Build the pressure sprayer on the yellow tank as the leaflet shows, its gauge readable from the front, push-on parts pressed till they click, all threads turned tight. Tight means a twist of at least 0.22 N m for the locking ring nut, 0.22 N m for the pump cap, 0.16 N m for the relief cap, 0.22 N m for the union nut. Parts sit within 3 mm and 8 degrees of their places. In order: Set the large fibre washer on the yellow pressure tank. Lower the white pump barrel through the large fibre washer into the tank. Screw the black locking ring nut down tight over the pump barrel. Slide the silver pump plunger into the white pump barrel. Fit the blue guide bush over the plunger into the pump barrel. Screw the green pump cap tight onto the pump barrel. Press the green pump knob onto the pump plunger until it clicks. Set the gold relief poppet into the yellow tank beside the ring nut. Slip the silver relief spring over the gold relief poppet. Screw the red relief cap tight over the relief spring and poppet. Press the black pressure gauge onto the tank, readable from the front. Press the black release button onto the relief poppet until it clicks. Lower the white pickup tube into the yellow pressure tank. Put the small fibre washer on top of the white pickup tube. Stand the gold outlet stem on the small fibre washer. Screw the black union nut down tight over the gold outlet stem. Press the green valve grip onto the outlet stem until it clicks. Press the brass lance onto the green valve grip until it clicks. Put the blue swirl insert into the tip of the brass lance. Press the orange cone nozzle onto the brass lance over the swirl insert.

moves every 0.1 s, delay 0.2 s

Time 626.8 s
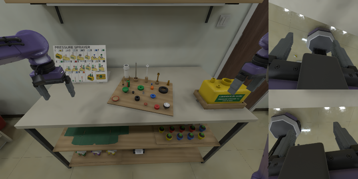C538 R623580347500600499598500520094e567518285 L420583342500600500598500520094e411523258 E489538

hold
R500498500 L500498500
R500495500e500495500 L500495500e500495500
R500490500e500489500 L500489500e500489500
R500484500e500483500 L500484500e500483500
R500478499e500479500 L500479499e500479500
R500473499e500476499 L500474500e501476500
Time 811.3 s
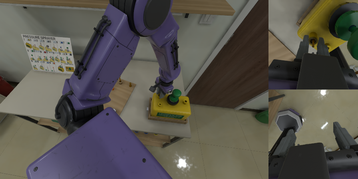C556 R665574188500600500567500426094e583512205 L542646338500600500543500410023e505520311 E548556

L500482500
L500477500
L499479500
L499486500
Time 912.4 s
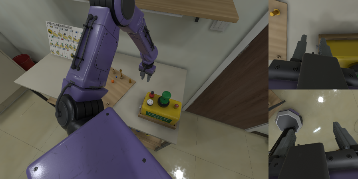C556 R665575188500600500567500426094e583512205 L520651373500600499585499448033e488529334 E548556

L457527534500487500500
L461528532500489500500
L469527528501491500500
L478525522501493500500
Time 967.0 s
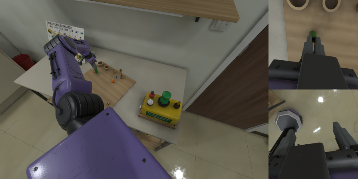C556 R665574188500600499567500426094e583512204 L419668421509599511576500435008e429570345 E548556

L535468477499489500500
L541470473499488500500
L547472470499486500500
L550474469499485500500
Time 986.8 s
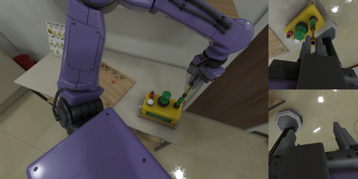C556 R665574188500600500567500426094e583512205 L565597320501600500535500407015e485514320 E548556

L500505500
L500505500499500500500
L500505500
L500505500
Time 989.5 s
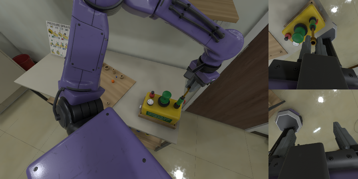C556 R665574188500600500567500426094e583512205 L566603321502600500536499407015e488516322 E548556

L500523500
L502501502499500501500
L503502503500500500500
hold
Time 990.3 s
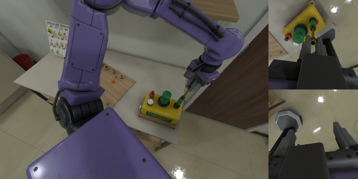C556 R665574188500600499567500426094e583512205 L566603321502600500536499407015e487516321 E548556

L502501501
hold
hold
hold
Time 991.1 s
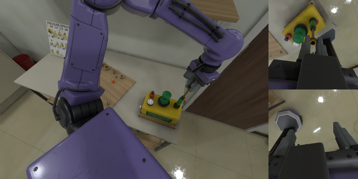C556 R665574188500600500567500426094e583512205 L566603321502600500536499407026e487515321 E548556

L500498500
L500493500
L499486502
L493479507500498500500
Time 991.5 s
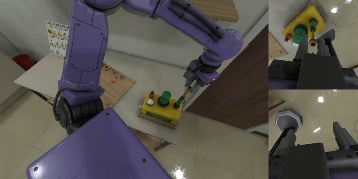C556 R665574188500600500567500426094e583512205 L565603321502600500536499407026e487516321 E548556

L484477515500495500500
L470486526500492501500
L459498535499491501500e465500512
L453510541499490502500e462504516
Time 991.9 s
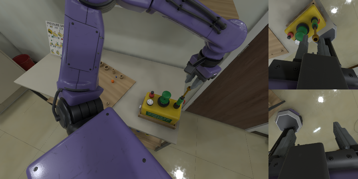C556 R665574188499600500567500426094e582512205 L563597323502600500538500407026e483514320 E548556

L452519543499489502500e464507516
L453525542499487502500e467508514
L454529540500486502500e470509513
L454532538500486502500
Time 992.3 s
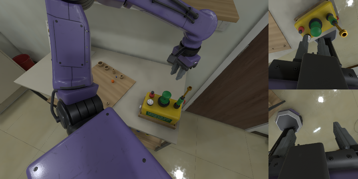C556 R665574188500600500567500426094e583512205 L549598336501600499549499413026e470514325 E548556

L455535537499485502500
L455538536499484502500
L456539536499483502500e483514513
L457540535499482502500e485515514
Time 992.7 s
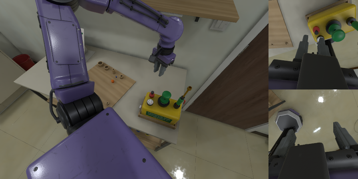C556 R665574188500600500567500426094e583512205 L532609350499600498563499422026e460518330 E548556

L458541534498482502500e487517514
L458541533498481502500e490518514
L458541533499481502500e491519514
R500500500 L458540534499481502500e490520515
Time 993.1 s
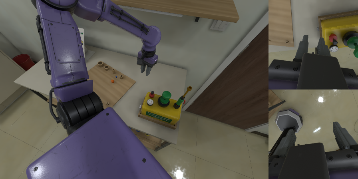C556 R665574188500600500567500426094e583512205 L517624363498600495578499438026e454524334 E548556

L458540534499482501500
L457539535498483501500
L457538535498484501500
L456537536499484501500e489530515
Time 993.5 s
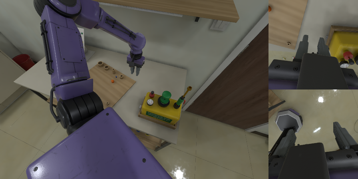C556 R665574188500600500567500426094e583512205 L502638375497600492591499458026e451531340 E548556

L457536537499485501500e488533514
L457536537499486501500e488537514
L457536537499487501500
L458537537499488500500
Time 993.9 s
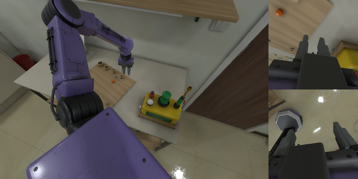C556 R665574188500600500567500426094e583512205 L486652388498599489597499477026e447542345 E548556

L460538535499489500500
L467537530500491500500
L475535523500492500500
L485530515501494500500
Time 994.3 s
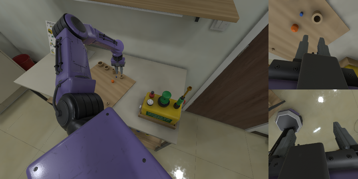C556 R665574188500600500567500426094e583512205 L471665401499599487600500492026e445556350 E548556

L493524508500496500500
L498515503
hold
hold
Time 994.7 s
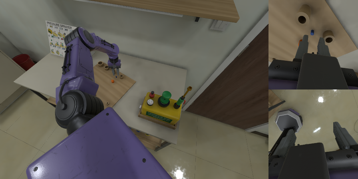C556 R665574188500600500567500426094e583512204 L464676407500599486600500500026e448567353 E548556

hold
hold
L500505499
L499510498
L498513497
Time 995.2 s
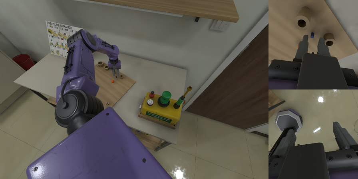C556 R665574188500600500567500426094e583512205 L464678407500599486600500500026e449569353 E548556

L499512498
L500508499
L500504500
hold
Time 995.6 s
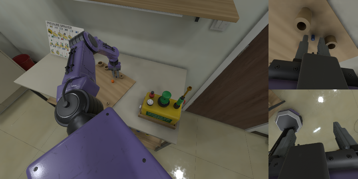C556 R665574188500600499567500426094e583512205 L463682407500599486600500500026e450571353 E548556

L500500500
hold
L500500500500499500481
hold
hold
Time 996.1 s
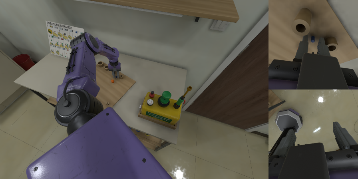C556 R665574188500600500567500426094e583512205 L463683407500599486600500500026e450572353 E548556

hold
L500498499500501500500
L502488498500502500497
L505477496500503500500
L514464489500505500500e484469493
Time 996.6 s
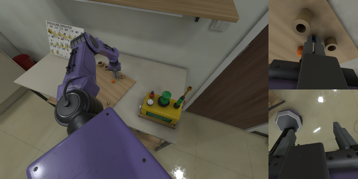C556 R665574188500600499567500426094e583512205 L463683407500599486600500501008e450572353 E548556

L523458480500508500500
L532455472500510500500
L537456468500511500500
L540458466500511500500
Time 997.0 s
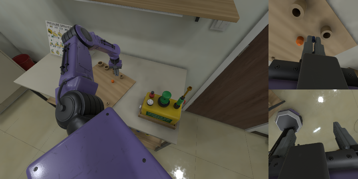C556 R665574188500600499567500426094e583512204 L468672403500599486600500495008e446562351 E548556

L540460465499512500500
L540460464499513501500e508465488
L540460464499514501500
L540459465499514500500
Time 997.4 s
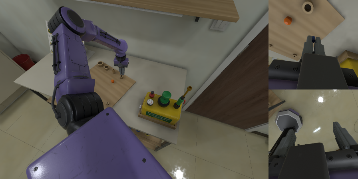C556 R665574188500600499567500426094e583512205 L481657392498599487598500482008e446547347 E548556

L540458465499515500500
L540458465499516500500e510473485
L540458465500517500500e510476486
L539458466500518500500e510478486
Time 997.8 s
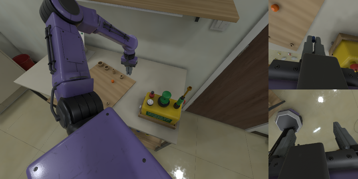C556 R665574188500600499567500426094e583512205 L495643380495599488594500465008e449536342 E548556

L538457466499518500500e512479486
L538458466499518500500e514481486
L539458465499518500500e515482486
L540459465499518500500e517484487
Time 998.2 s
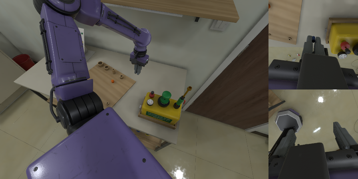C556 R665574188500600499567500426094e583512205 L509628368493599489584500446008e453527337 E548556

L541460465499517500500e520485487
L541462465500516500500e522486487
L541463464500515500500e524486487
L542464463500515500500e526488486
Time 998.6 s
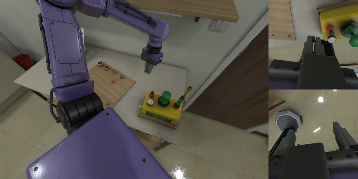C556 R665574188500600499567500426094e583512205 L523613355490599491570500429008e459521332 E548556

L543466463499514500500
L544469462499513500500
L545471462499512500500
L546475461500511500500
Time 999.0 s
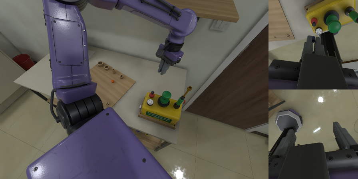C556 R665574188500600499567500426094e583512205 L538600342488599493556501417008e468516327 E548556

L546480461500510500500e537498485
L541490465500509499500
L534501471499507499500
L523511482499505499500
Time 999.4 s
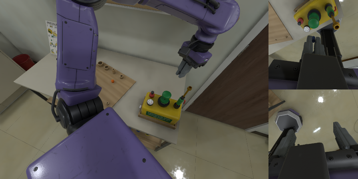C556 R665574188500600499567500426094e583512205 L554590328487599495543501410008e481513320 E548556

L513516490499504499500
L505513496
L501507499500501500500
hold
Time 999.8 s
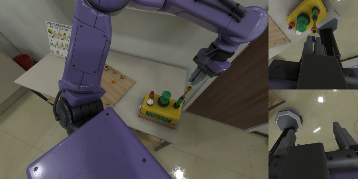C556 R665575188500600500567500426094e583512205 L564592320487599495536500407008e490515318 E548556

L499500500
hold
hold
L500502501
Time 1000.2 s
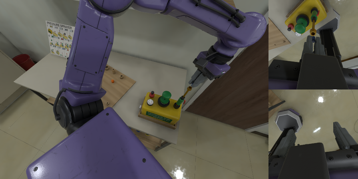C556 R665574188500600500567500426094e583512205 L564594320487599495536500407008e491516318 E548556

L500504501
L499506501
L499506500
L499506500
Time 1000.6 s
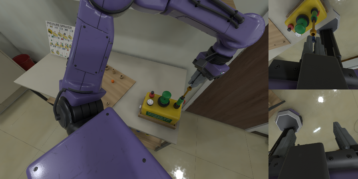C556 R665574188500600500567500426094e583512205 L564595320487599495536500407008e491516318 E548556

L500506500
L500506501
L500505501
L500505500
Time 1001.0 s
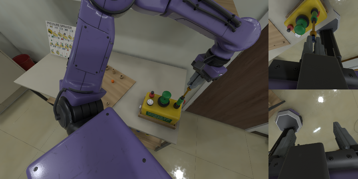C556 R665574188500600500567500426094e583512205 L564597320487599495536500407008e491516319 E548556

L500505500
L499506500
L499505500
hold
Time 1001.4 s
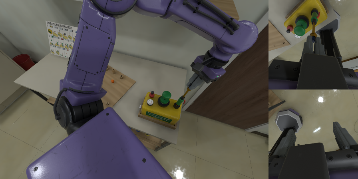C556 R665574188500600500567500426094e583512205 L564599320487599495536500407008e492517319 E548556

L500501500
hold
hold
L500501500500500500530
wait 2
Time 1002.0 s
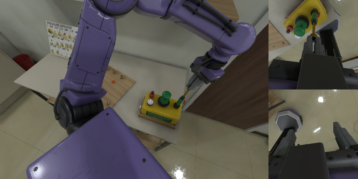C556 R665574188500600500567500426094e583512205 L564600320487599495536500407008e492517319 E548556

hold
L500496500
L500490500
L496483503500499500500
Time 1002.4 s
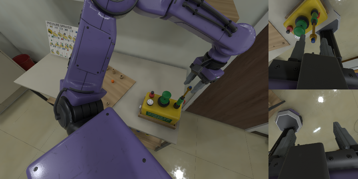C556 R665574188500600499567500426094e583512205 L564600320487599495536500407038e492517319 E548556

L489477507500497500500
L477480515500494500500e474492504
L464490525500492500500e464494510
L454503532500490500500e458497514
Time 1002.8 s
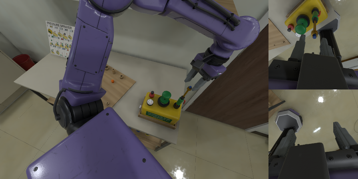C556 R665575188500600500567500426094e583512205 L563595321487599495537500407038e490515318 E548556

L449514536500489500500e457500515
L449522536500487500500e459503515
L450527535500486501500e461506514
L451530534500485501500e464508513
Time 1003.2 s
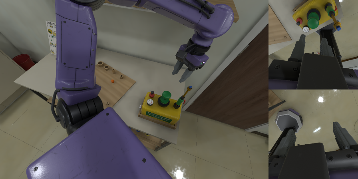C556 R665574188500600500567500426094e583512205 L549594331488599494547500412038e476514323 E548556

L452532533500485501500e466510512
L453534532500484500500e469511511
L453537531500483500500e472512511
L454538530500482500500e474512510
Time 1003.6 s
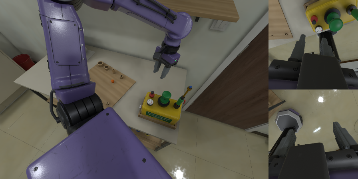C556 R665574188499600500567500426094e583512205 L531605343489599491562500422038e463516328 E548556

L455539530501481501500e477513510
L456539530501481501500
L456540529501480501500
L456540529500480500500
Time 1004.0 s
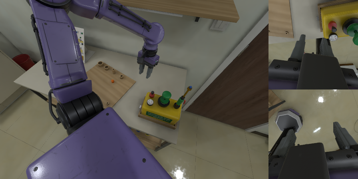C556 R665574188500600500567500426094e583512205 L515618354492599489578499437038e453521332 E548556

L456540530500481500500e484518511
L456539530500482500500e484520512
L455539531501482500500e485521511
L455538531501482500500
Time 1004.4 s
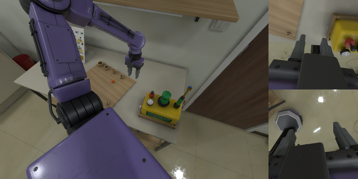C556 R665574188500600500567500426094e583512205 L499632365495599487591499458038e447527335 E548556

L454537531501483500500e495519511
L454536532501485501500
L454536532501486501500
L455537532501487500500
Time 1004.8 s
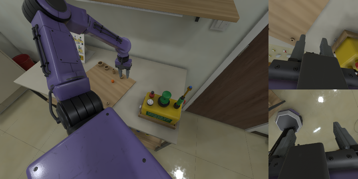C556 R665574188500600500567500426094e583512205 L483646376498599486598499479038e442534339 E548556

L456539531500488500500
L461539528500489500500e486540511
L469538523501491500500e488540510
L478533517501493500500
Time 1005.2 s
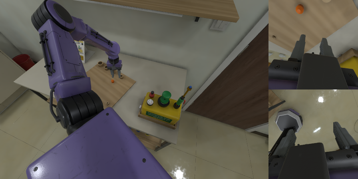C556 R665574188500600500567500426094e583512205 L467660387500599486600499495038e439545344 E548556

L487528510501494500500
L494519505
L498510502
hold
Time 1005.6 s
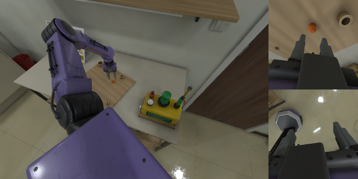C556 R665574188500600500567500426094e583512204 L458672394501599486600500505038e436558347 E548556

L501500501
hold
hold
L500507500
L500514500
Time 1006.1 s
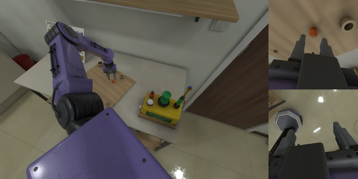C556 R665574188500600500567500426094e583512205 L457675394501599486600500507038e436560348 E548556

L500519500
L500519500
L500517500
L500515499
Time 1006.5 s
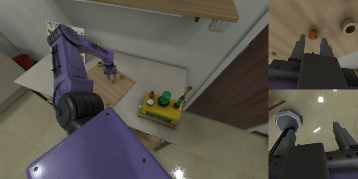C556 R665574188500600500567500426094e583512205 L457679394501599486600500506038e436563348 E548556

L500509500
hold
hold
L500500500
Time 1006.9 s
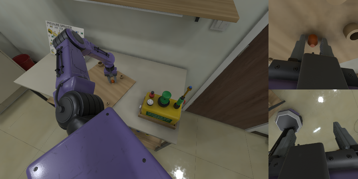C556 R665574188500600499567500426094e583512205 L457684394501599486600500507038e438567350 E548556

hold
L500500500500500500479
hold
hold
hold
